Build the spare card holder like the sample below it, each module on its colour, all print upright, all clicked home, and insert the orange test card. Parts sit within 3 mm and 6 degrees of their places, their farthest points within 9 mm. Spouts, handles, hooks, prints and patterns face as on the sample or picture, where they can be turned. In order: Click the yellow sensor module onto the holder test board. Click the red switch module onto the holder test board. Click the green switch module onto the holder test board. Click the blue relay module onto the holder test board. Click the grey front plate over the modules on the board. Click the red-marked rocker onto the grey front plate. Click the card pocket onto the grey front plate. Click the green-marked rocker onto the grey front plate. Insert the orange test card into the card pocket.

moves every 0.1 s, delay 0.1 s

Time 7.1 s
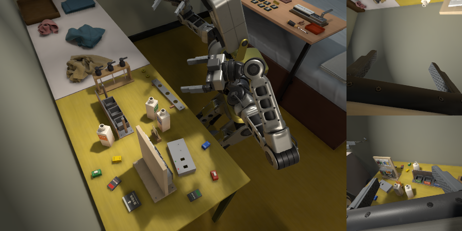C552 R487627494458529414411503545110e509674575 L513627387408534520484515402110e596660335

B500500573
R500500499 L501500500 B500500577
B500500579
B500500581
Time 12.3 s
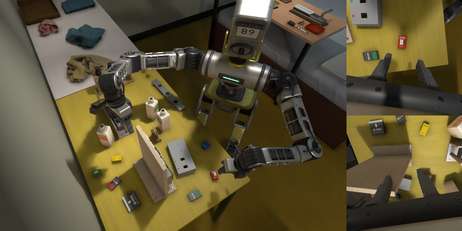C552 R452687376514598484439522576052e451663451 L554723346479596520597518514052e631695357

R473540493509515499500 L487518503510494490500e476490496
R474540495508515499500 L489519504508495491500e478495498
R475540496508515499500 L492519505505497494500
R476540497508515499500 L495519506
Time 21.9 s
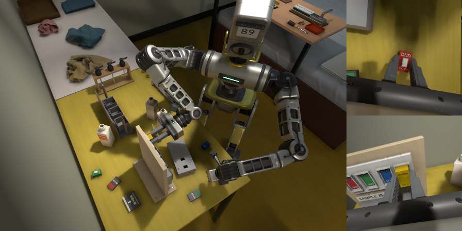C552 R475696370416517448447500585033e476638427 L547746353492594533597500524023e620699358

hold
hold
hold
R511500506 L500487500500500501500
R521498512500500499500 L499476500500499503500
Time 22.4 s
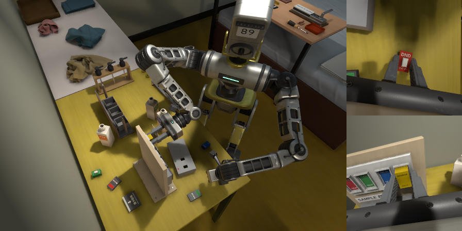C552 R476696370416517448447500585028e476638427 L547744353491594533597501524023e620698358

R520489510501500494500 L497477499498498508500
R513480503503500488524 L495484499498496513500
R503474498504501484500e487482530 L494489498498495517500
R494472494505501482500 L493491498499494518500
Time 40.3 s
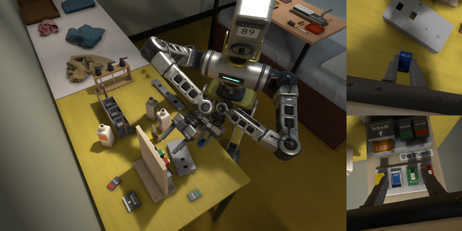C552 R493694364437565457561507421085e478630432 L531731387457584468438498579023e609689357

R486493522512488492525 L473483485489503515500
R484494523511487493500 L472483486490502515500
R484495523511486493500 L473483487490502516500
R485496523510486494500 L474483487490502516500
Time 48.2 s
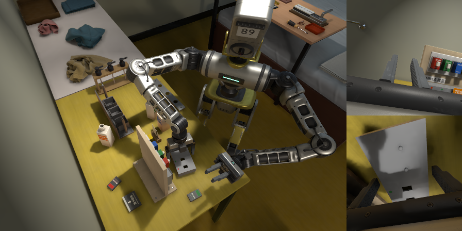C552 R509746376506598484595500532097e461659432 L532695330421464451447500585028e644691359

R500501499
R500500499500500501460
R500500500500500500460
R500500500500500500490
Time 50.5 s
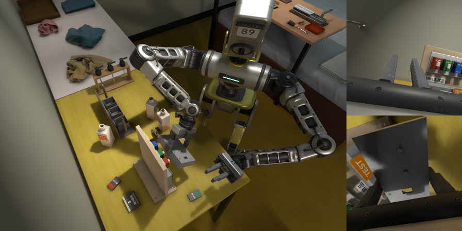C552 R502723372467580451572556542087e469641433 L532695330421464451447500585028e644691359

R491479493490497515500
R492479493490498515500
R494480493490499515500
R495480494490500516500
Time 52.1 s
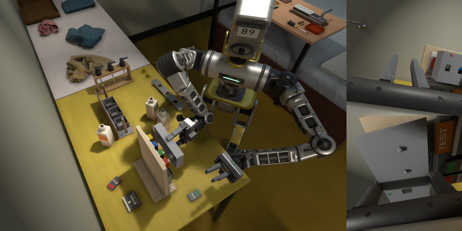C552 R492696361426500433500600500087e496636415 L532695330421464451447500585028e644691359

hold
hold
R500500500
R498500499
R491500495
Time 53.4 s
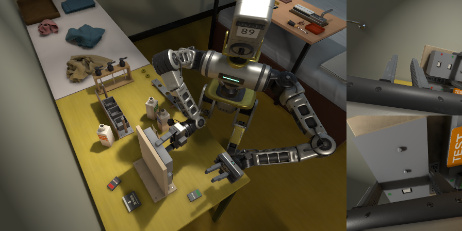C552 R483696356425500433501600500087e492635417 L532695330421464451447500585028e644691359

R496500498
R494500497
R491500494e493503502
R487500491e489505503
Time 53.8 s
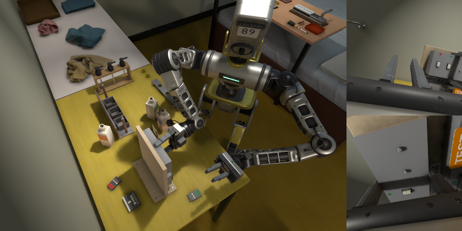C552 R482696355425500433500600500087e491636418 L533695330421464451447500585028e644691359

R484500489e489505503
R483500488e491502503 L498502498500500499500
R484500489
R489500492
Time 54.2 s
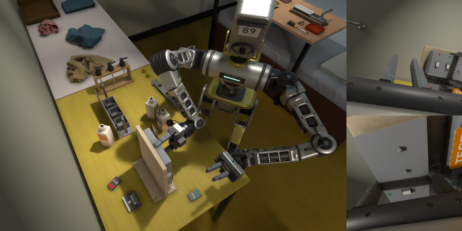C552 R482696355425500433500600500087e490637418 L533695331421464451447501585028e644691359

R494500496
R498500499
R500500500
R500500501
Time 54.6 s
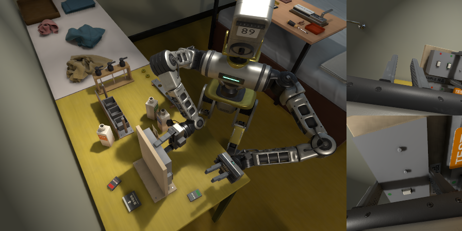C552 R482696355425500433500600500087e490637418 L532695330420465451447501585028e644691359

hold
hold
R498500499
R497500498500500500510
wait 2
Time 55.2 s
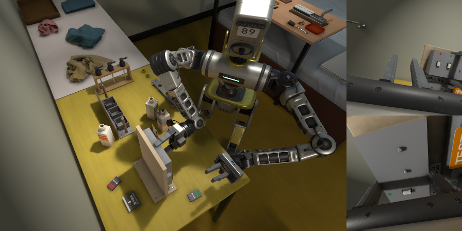C552 R482696355425500433500600500097e490637418 L533695330420465451447501585028e644691359

hold
hold
R500500500
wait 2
R510500507 L504501498502499497500
R519500514500500499500 L509501495505497493500
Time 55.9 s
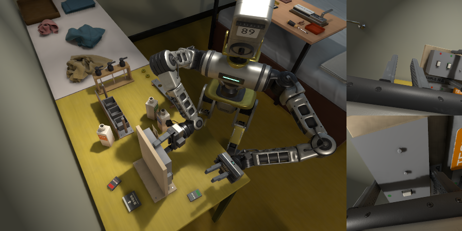C552 R482696355425500433500600500097e490636418 L533695330420465451447501585028e645690359

R519497520500501495500 L516502493508496490500
R512494523499503491489 L520503491509495488500e522480505
R500493523499504487500 L524504490510495487500e524476507
R490493520498505484500 L528504489511495486500e524472509
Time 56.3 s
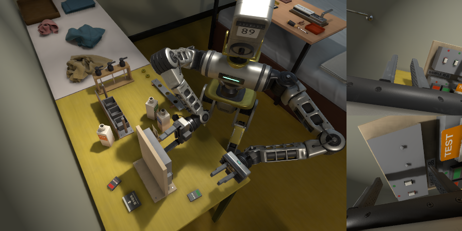C552 R489694364424507435510599499086e488633421 L540696327420484442442499581028e654682362

R485493518498506482500 L531504487511495485500
R485493516498507483500 L532505486512495485500
R485493515497508483500 L531506486512496486500
R484494515496508483500 L529506486511497487500
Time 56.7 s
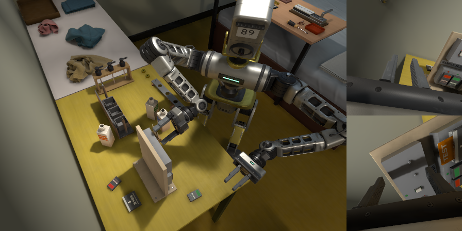C552 R483691371423523441532595495086e479631431 L552698322423509437436500577028e663673366

R483494515496509484500 L524504488510497488500
R482494515496509485500 L519503490508497490500
R482494515496509485500 L514504491506498492500
R481494516496510485500 L510503493505499494500
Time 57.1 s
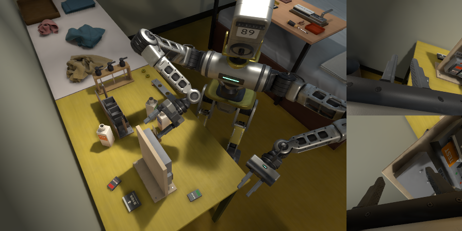C552 R475688379423540450555582482086e467631447 L563700316430532436433500574028e668662371

R480494516496510485500 L505501497
R480494515495511486500 L502500499501500499500
R479494515495511486500
R479494515495511487500
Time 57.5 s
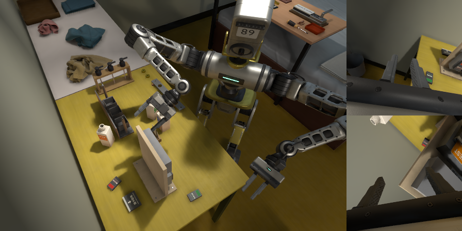C552 R467685385427554459567566467086e459635461 L565700315431537438433501574028e669660372

R478495516495512487500
R478495516495513487500
R478495515494513488500
R478496515494513488500
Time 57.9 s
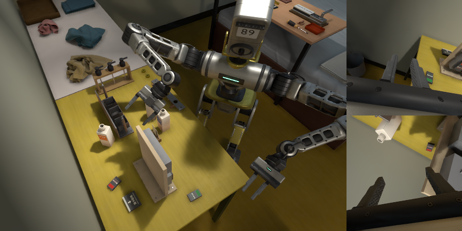C552 R457683392432565467572549450086e454641472 L565701315432537437433501574028e668660372

R478497515495513488500
R477497515495513489500
R477498515495514489500
R478499515495514489500
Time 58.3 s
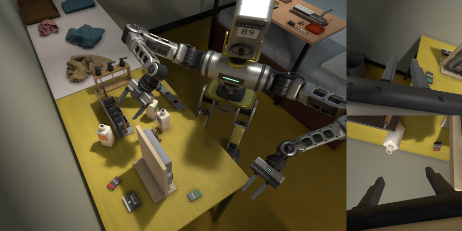C552 R449682398438573473568533435086e452646478 L565701315432537437433501574028e668660372

R478500514495514489500
R478500514494514490500
R478501514494515490500
R478501514495515490500e499507510
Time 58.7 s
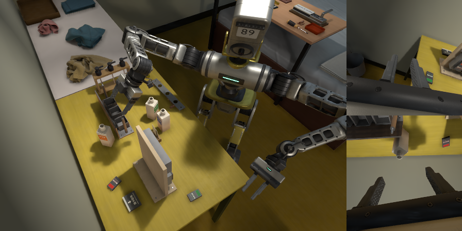C552 R438682405447582479555514418086e450653486 L565701315432537437433501574028e668660372

R478503514495515491500
R478504514495515491500
R478505514496515491500
R479505514496515491500
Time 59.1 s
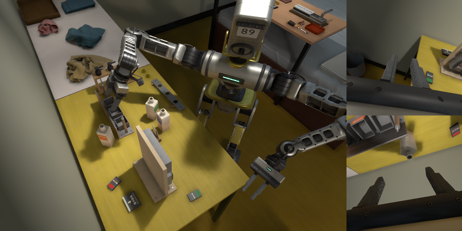C552 R428683411455588484536501407086e450657489 L565701315432537437433501574028e668660372

R480506514495516491500
R480507514495516492500
R480509514496516492500
R480510513496516492500
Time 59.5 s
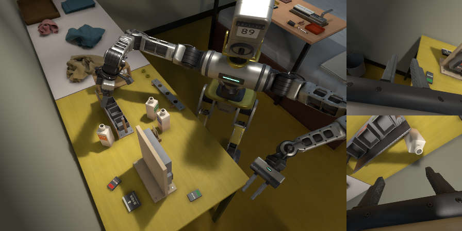C552 R419686418464592487512491401086e450660492 L565701315432537437433501574028e668660372

R481511513496515492500
R483511513496515493500
R486510511497513494500
R488508509497511495500
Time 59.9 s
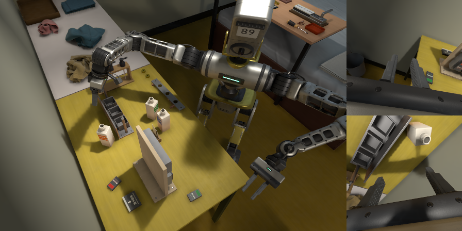C552 R411691423472595489487485402086e450663493 L565701315432537437433501574028e668660372

R491507507498509496500
R493506506499506497500
R496503503499503499500
hold
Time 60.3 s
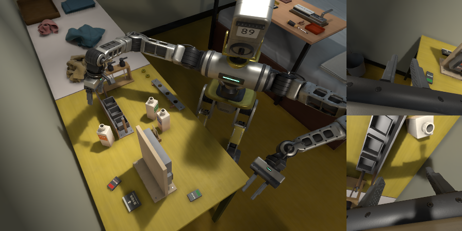C552 R408694426476597489475483404086e450664494 L565701315432537437433501574028e668660372

hold
hold
hold
B500500503
B500500512
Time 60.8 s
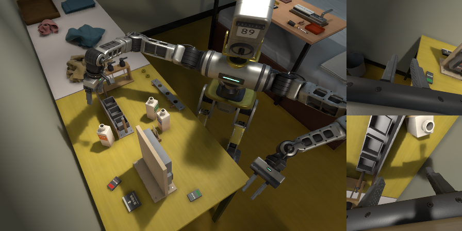C552 R407694426476596489475483405086e450665494 L565701315432537437433501574028e669660372

B500500526
R501500499 B500500539
L501500500 B500500551
L501500500 B500500560
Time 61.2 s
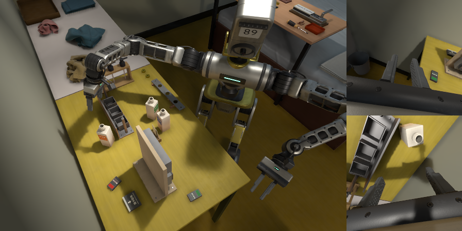C552 R412694411477596487484483403086e447664479 L579701314437537431426501568028e678660383

R500500499 L501500500 B500500567
L501500500 B500500572
L501500500500499500500 B500500575
R501500500 B500500574
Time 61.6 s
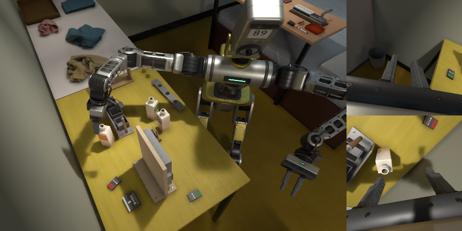C552 R426694378480596482504483402086e446664451 L610701318453537420414501551028e693660406

B500500571
R500500500 B500500566
B500500558
B500500548
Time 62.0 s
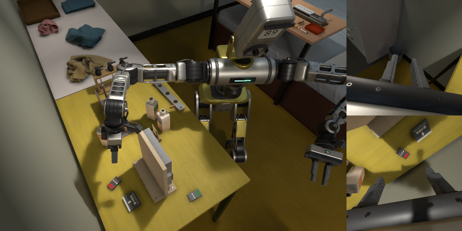C552 R447694348484596479525483405086e451664425 L639701328472537412405501531028e702660431

R499500501 L499500500 B500500536
R499500501500500500500 L499500499 B500500524
R499500501 L498500499
R499500501 L498500499500501500500
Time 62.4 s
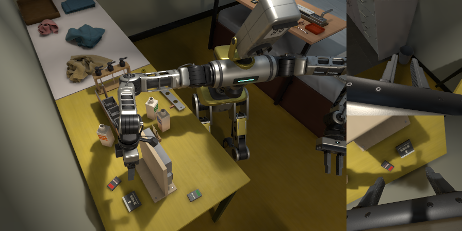C552 R459694336486596477534483407086e455664416 L652701335480537409402501521028e704660440

hold
hold
L501500500
hold
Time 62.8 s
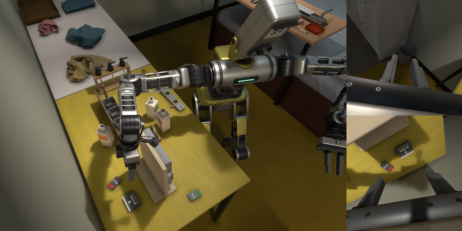C552 R458694337486596477534483407086e454665416 L651701334479537410403501523028e704660440

hold
R497504502501503498500 L500500500
R493508503501507496500
R489512504502511494500
R488515505503513494500
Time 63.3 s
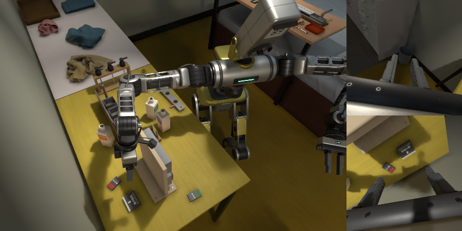C552 R456697338490597480524483404086e454666417 L651701334479537410403501523028e704660440

R486519505503514493500
R484521505502515493500
R482523506502516493500
R481524505502516493500
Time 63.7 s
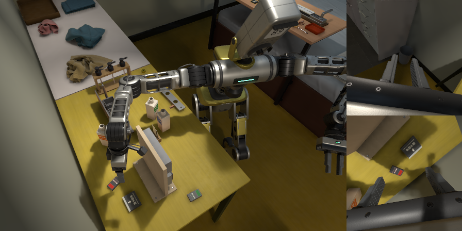C552 R449706340496599486500486401086e453669418 L651701334479537410403501523028e704660440

R481524505502516493500
R481523505502517493500
R481522505502517494500
R481522505502516494500
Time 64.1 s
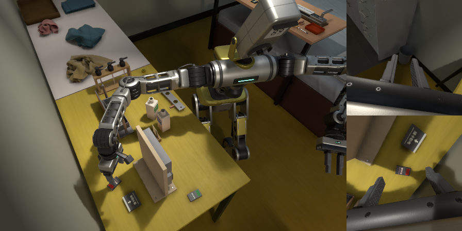C552 R441716342503599489474490404086e453671419 L651701334479537410403501523028e704660440

R481522506502516494500
R482521505502516494500
R485519504501515494500
R488519504501514495500
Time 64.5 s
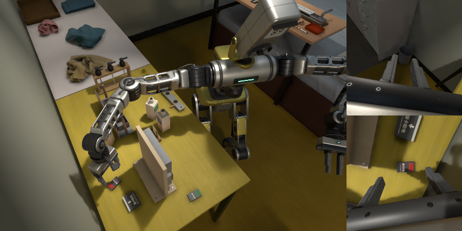C552 R433725344510599490451496413086e453671417 L651701334479537410403501523028e704660440

R491522504501512496500
R494524502501509497500
R498522500500505498500
R501518498
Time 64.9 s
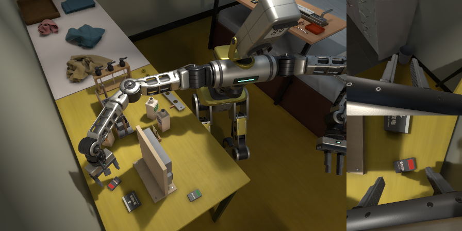C552 R430735346514598489439500420086e454672416 L651701334479537410403501523028e704660440

R502510498
hold
hold
hold
R500507500
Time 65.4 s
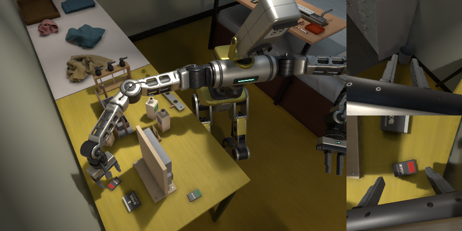C552 R431737345514598489439500420086e454672415 L651701334479537410403501523028e704660440

R501514499
R502519498500500501500
R503520498e501506496 Le500499500
R503517498
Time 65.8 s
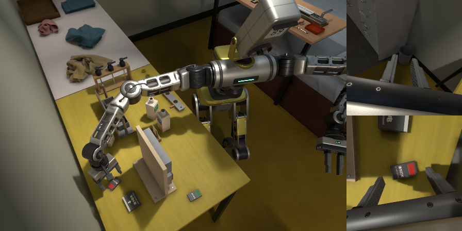C552 R431744344513599489439499420086e455673414 L651701334479537410403501523028e704660440

R502513499500500500481
R501507499
R500504499
hold
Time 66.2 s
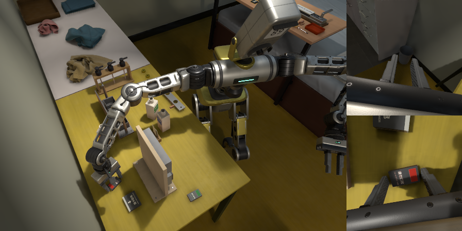C552 R432748344513599489439499420067e455674412 L651701334479537410403501523028e704660440

hold
R500500501500500500460
R500500501500500500460
R500500500500500500490
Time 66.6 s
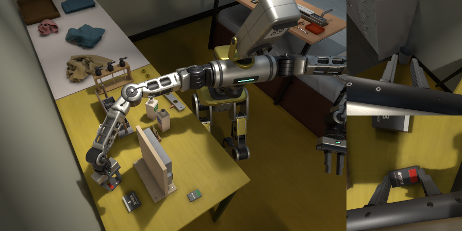C552 R432749344513599489439499420057e455674412 L651701334479537410403501523028e704660440

R500500500500500500490
R500500500500500500490
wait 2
R501487500
R502474498
R506464492497501500500
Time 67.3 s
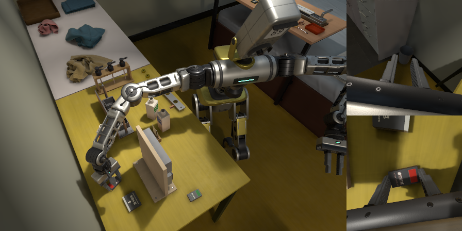C552 R432745344513599489439499420057e455674414 L651701334479537410403501523028e704660440

R510460486495503500500
R515456481494504501500
R518455478492504502500
R521456477491505502500
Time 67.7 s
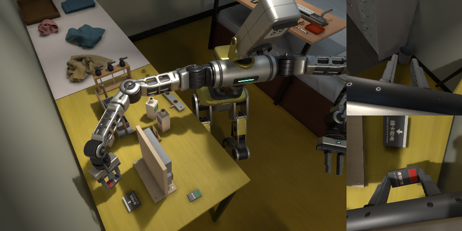C552 R436730338512598482437494423057e454672416 L651701334479537410403501523028e704660440

R523458477491505502500
R525459476491504503500
R527461476491504504500
R530462476491503504500
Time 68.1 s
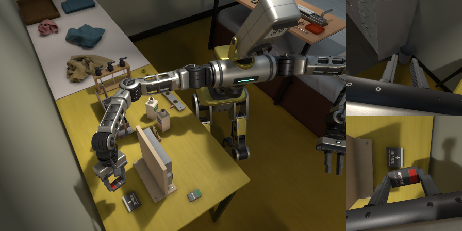C552 R448709327505594467432479430057e454669415 L651701334479537410403501523028e704660440

R532464477491503505500
R535467478490503505500e505488491
R537470479491503506500e507485489
R540472480491502506500
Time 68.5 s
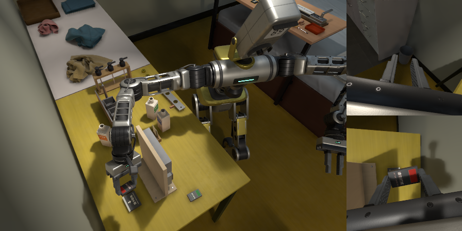C552 R462694317496589454430465437057e457664410 L651701334479537410403501523028e704660440

R543475481491501507500
R544480483491501507500
R546484484491501508500
R548487486491501508500
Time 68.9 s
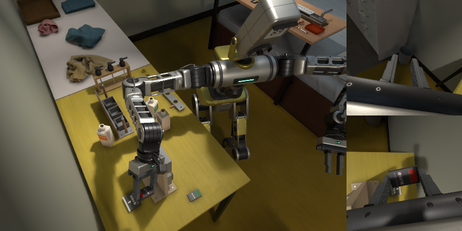C552 R481683309486581443434449445057e462658403 L651701334479537410403501523028e704660440

R550490488491501508500
R550494491491500508500e520484480
R550497492491500509500
R550500494491499509500
